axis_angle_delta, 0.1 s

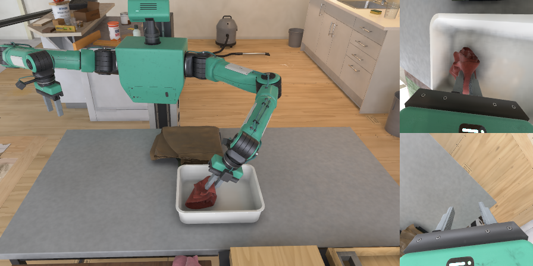R 472 -329 205, 0 1 -100, -51 -86 0, 59. L 716 322 65, 5 -50 -87, -9 86 -50, 13. Base. Camera 1509 338 815, -83 -6 -55, -8 100 1

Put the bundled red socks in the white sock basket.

right position: 0.0 0.0 0.0
left position: 0.0 0.8 -1.0; gripper: 1.1
base: 0.0 0.0 0.0
